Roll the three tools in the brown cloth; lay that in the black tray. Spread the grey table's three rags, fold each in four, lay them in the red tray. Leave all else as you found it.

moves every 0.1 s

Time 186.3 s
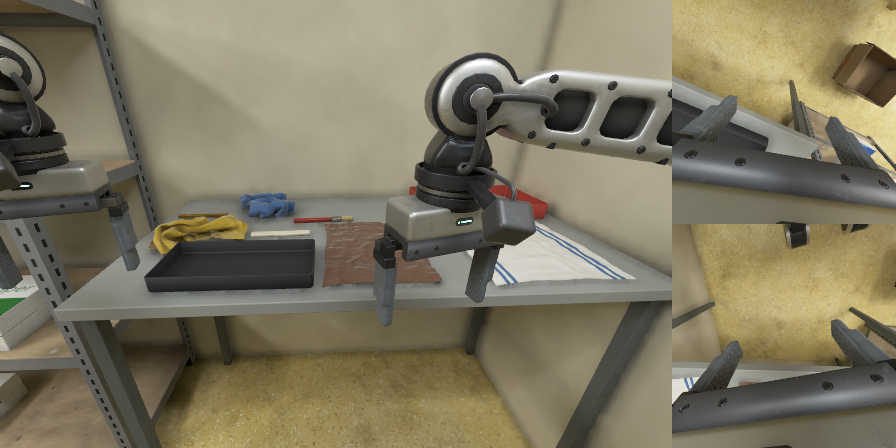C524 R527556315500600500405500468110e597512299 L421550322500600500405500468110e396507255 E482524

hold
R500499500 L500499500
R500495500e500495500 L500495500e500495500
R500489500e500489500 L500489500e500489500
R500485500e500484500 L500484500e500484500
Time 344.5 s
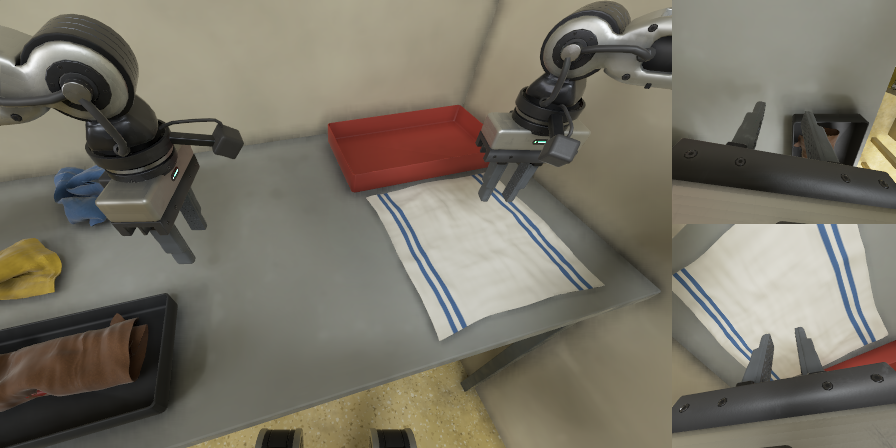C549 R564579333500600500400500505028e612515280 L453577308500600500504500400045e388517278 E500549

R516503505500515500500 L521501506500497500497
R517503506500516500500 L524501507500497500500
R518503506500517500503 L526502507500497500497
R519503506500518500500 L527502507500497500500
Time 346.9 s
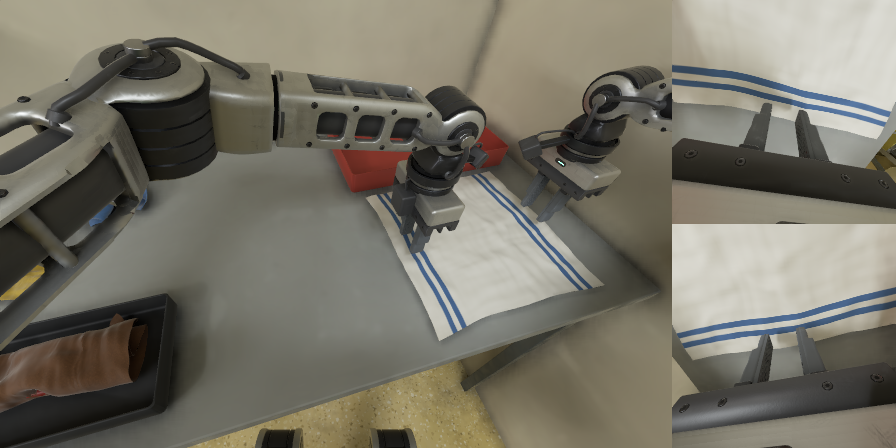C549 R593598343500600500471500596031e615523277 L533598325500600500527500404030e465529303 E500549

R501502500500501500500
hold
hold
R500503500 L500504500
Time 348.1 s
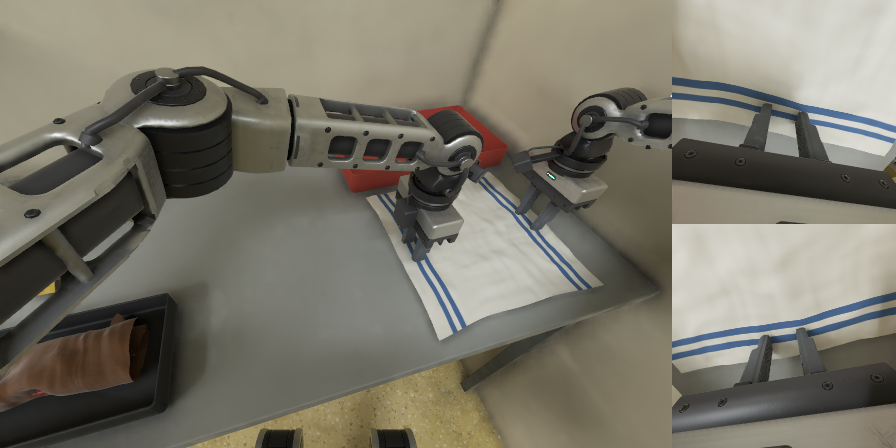C549 R593604343500600500472500596031e615526278 L534604325500600500528500404030e467533303 E500549

R500503500500500500508
R500503500500500500503
hold
hold
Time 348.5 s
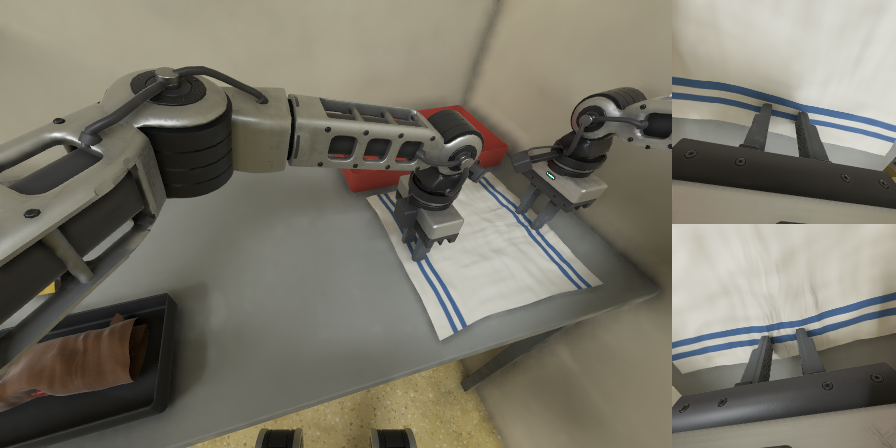C549 R593604343500600501472499596030e615526278 L534604325500600500528500404030e467533303 E500549

R500503500499500500497 L500503500500500500497
hold
hold
R500503499
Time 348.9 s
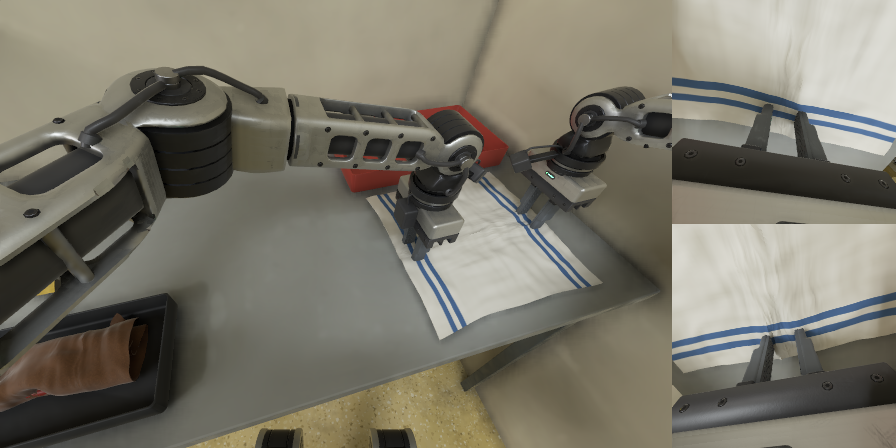C549 R593604343500600500472500596027e615526279 L534604325500600500528500404028e467533303 E500549

R500503499500500500490 L500503501500500500490
R500503499500500501490 L500503500500500500490
R500503500500500501503
hold
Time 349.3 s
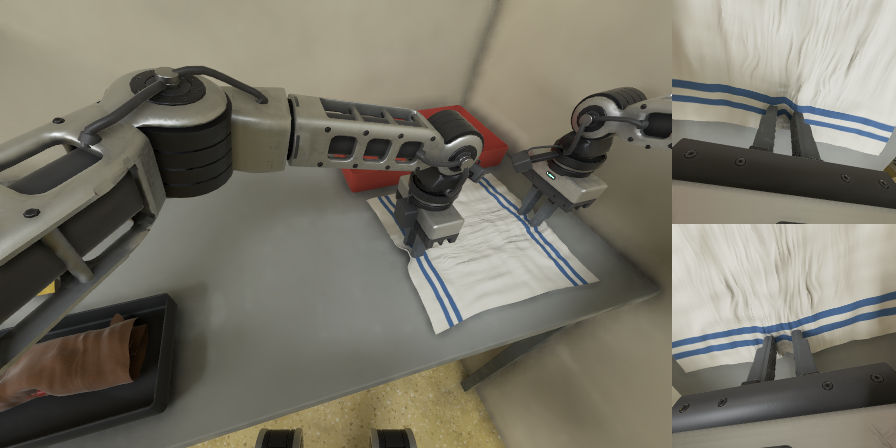C549 R593604343500600501472499596021e615526278 L534604325500600500528500404018e467533303 E500549

hold
R500503499499500500490 L500503500500500500493
R500503499499500500490
R501503499500500500490
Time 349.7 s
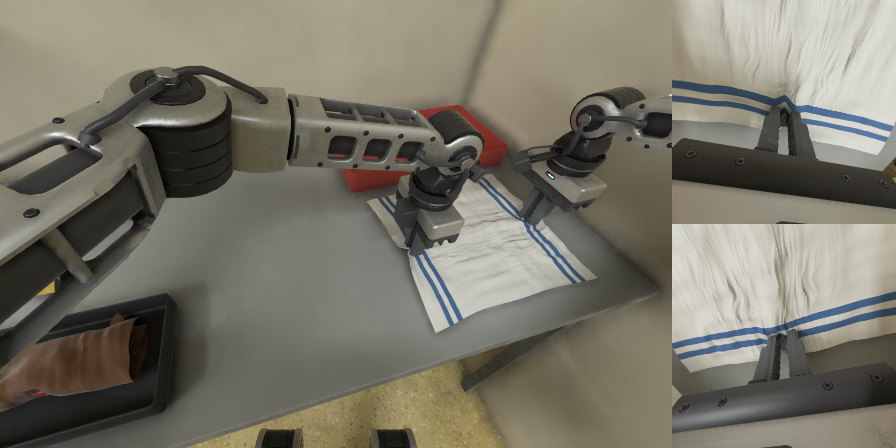C549 R593604343500600500472500596011e615526278 L534604325500600500528500404012e467533303 E500549

R501503500
hold
R501503500499500500496 L499503501500500500495
hold
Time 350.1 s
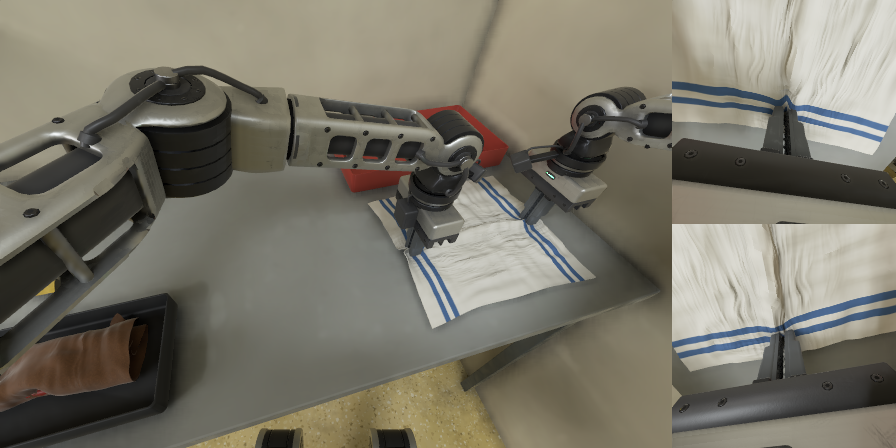C549 R593604343500600500472500596005e615526278 L534604325500600500528500404004e467533303 E500549

R501503500500500500503 L499503500500500500504
hold
R501503499500500500495 L499503501500500501495
hold
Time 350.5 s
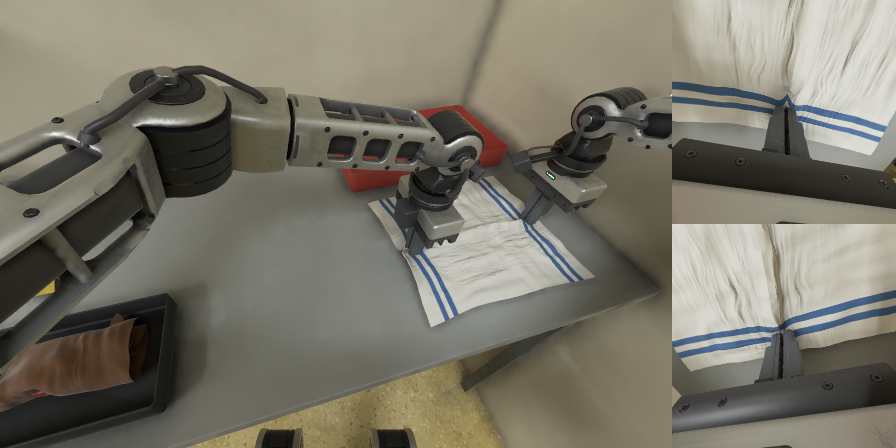C549 R593604343500600501472499596002e615526278 L534604325500600501528500404002e467533303 E500549

hold
hold
L499502500
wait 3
R501497500 L499497500
R500492499 L499492501
R500486500 L499486501
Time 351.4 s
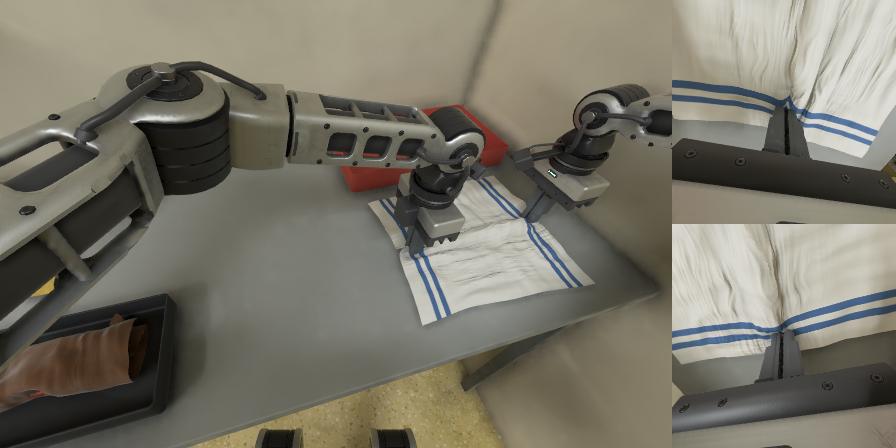C549 R592602343500600500472499596002e615525277 L534602325500600501528501404002e467532303 E500549

R500483500 L499483500
R500481500e500489499 L499481500
R499481499e500489499 L499480501
R499479500 L498479501
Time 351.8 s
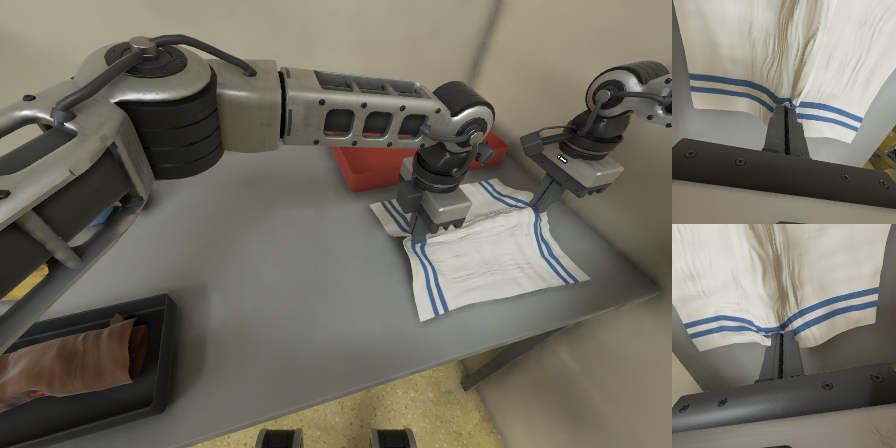C549 R592595343500600500472499596002e615522276 L533595325500600501528501404002e466528303 E500549

R499479500 L499479500
R499477500 L499477500
R498474500 L498474501
R498471500500501500500 L497471501
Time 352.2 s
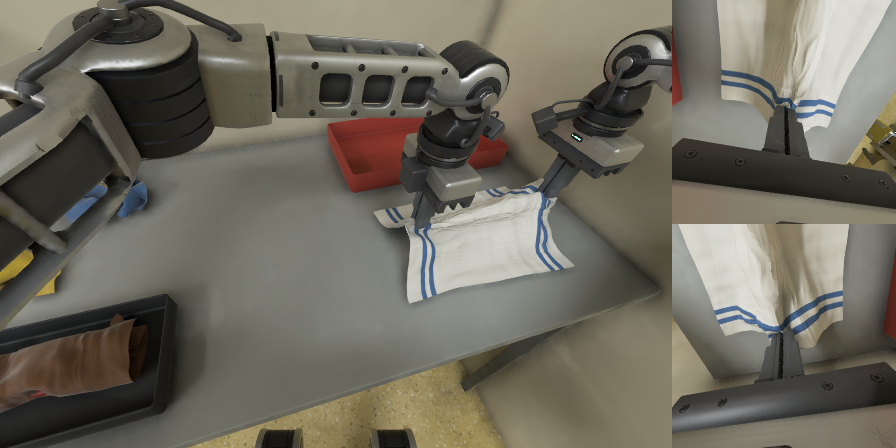C549 R592585343500600501472499596002e616519275 L533585325500600501528501404002e464522303 E500549

R497469500 L496470501499501500500
R497469501500501500500 L496469502
R496471501 L496471502500501500500
R496476501 L496476502
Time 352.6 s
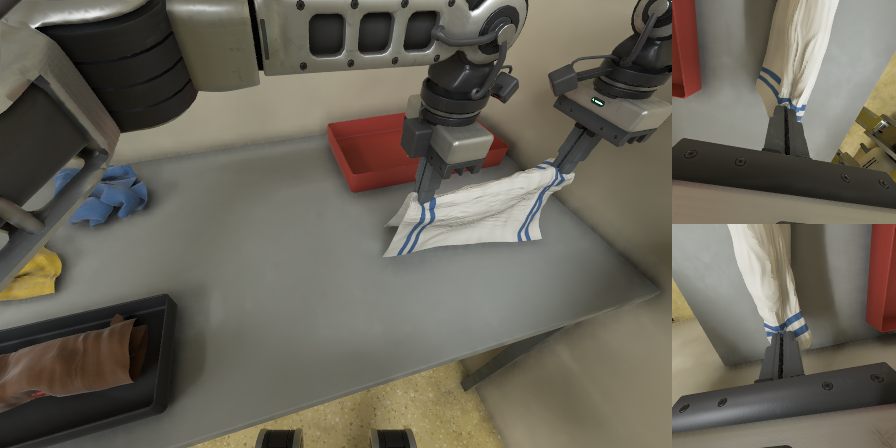C549 R590572343500600501473499596002e615515275 L531572326500600500527500404002e463516303 E500549

R496481502 L495481502
R495487504 L494487505
R492491507500501500500 L492491508
R490493511501501500500 L489493512501500501500
